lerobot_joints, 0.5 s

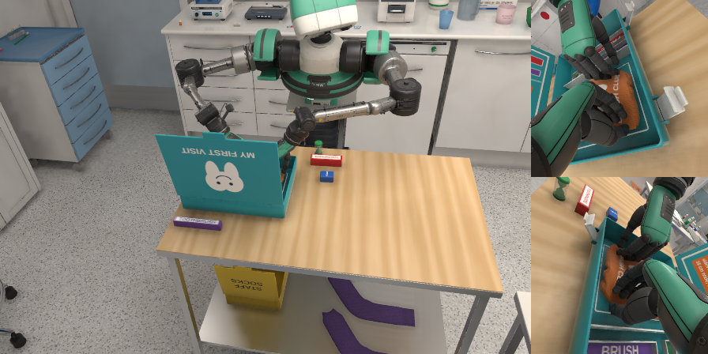R joints 82 71 -71 107 111 -60 -45, 504 -211 840, 2 6 -100, 30 95 6, 13, tips 15 32 125, 21 61 125, 4 60 125, -13 61 121, -27 64 109. L joints 103 20 -91 89 95 -57 -11, 512 -87 840, -2 9 -100, -21 97 10, 8, tips 15 -35 125, 21 -58 125, 4 -59 125, -12 -56 122, -28 -58 109. Torso joints 156. Base. Camera 1669 159 1739, -76 -20 -62, -20 98 -6
{"right_j1.pos": 82.1, "right_j2.pos": 71.0, "right_j3.pos": -70.5, "right_j4.pos": 106.7, "right_j5.pos": 110.5, "right_j6.pos": -59.7, "right_j7.pos": -45.5, "right_grip.pos": 14, "right_thumb_x.pos": 15.3, "right_thumb_y.pos": 32.4, "right_thumb_z.pos": 124.6, "right_index_x.pos": 21.2, "right_index_y.pos": 61.4, "right_index_z.pos": 125.0, "right_middle_x.pos": 4.0, "right_middle_y.pos": 60.1, "right_middle_z.pos": 124.9, "right_ring_x.pos": -12.7, "right_ring_y.pos": 61.4, "right_ring_z.pos": 121.1, "right_little_x.pos": -27.5, "right_little_y.pos": 63.8, "right_little_z.pos": 109.3, "left_j1.pos": 102.6, "left_j2.pos": 20.3, "left_j3.pos": -91.4, "left_j4.pos": 89.1, "left_j5.pos": 94.6, "left_j6.pos": -57.2, "left_j7.pos": -11.1, "left_grip.pos": 9, "left_thumb_x.pos": 14.7, "left_thumb_y.pos": -35.1, "left_thumb_z.pos": 124.6, "left_index_x.pos": 20.9, "left_index_y.pos": -58.0, "left_index_z.pos": 125.3, "left_middle_x.pos": 3.8, "left_middle_y.pos": -58.8, "left_middle_z.pos": 125.5, "left_ring_x.pos": -12.4, "left_ring_y.pos": -56.2, "left_ring_z.pos": 121.5, "left_little_x.pos": -27.7, "left_little_y.pos": -57.7, "left_little_z.pos": 109.3, "t1.pos": 155.9, "forward.pos": 0.0, "left.pos": 0.0, "turn_left.pos": 0.0}

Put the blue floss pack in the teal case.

{"right_j1.pos": 85.5, "right_j2.pos": 70.8, "right_j3.pos": -68.2, "right_j4.pos": 106.8, "right_j5.pos": 111.2, "right_j6.pos": -64.7, "right_j7.pos": -42.4, "right_grip.pos": 19, "right_thumb_x.pos": 15.3, "right_thumb_y.pos": 30.4, "right_thumb_z.pos": 124.6, "right_index_x.pos": 21.2, "right_index_y.pos": 64.3, "right_index_z.pos": 125.2, "right_middle_x.pos": 4.0, "right_middle_y.pos": 63.1, "right_middle_z.pos": 125.9, "right_ring_x.pos": -12.7, "right_ring_y.pos": 63.9, "right_ring_z.pos": 121.9, "right_little_x.pos": -27.5, "right_little_y.pos": 67.0, "right_little_z.pos": 109.3, "left_j1.pos": 105.5, "left_j2.pos": 21.2, "left_j3.pos": -89.9, "left_j4.pos": 89.9, "left_j5.pos": 97.1, "left_j6.pos": -58.6, "left_j7.pos": -10.9, "left_grip.pos": 19, "left_thumb_x.pos": 14.6, "left_thumb_y.pos": -30.9, "left_thumb_z.pos": 124.4, "left_index_x.pos": 21.0, "left_index_y.pos": -62.6, "left_index_z.pos": 125.2, "left_middle_x.pos": 3.8, "left_middle_y.pos": -63.2, "left_middle_z.pos": 125.4, "left_ring_x.pos": -12.5, "left_ring_y.pos": -63.3, "left_ring_z.pos": 121.6, "left_little_x.pos": -27.7, "left_little_y.pos": -65.4, "left_little_z.pos": 109.4, "t1.pos": 156.2, "forward.pos": 0.0, "left.pos": 0.0, "turn_left.pos": 0.0}
